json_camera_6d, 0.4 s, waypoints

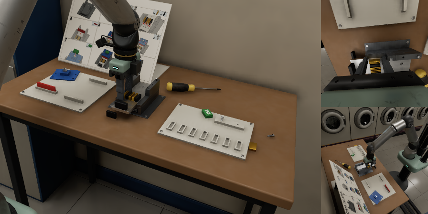R -112 -45 944, -8 85 52, 38 -46 80, 41. Camera 513, 7 -85 -52
{"arm": {"position": [-0.112, -0.045, 0.944], "rotation": [-0.921, -0.261, 0.289, 0.382, -0.461, 0.801], "gripper": 0.041}}

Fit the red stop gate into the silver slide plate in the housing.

{"arm": {"position": [-0.112, -0.083, 0.922], "rotation": [-0.920, -0.259, 0.296, 0.386, -0.457, 0.801], "gripper": 0.041}}
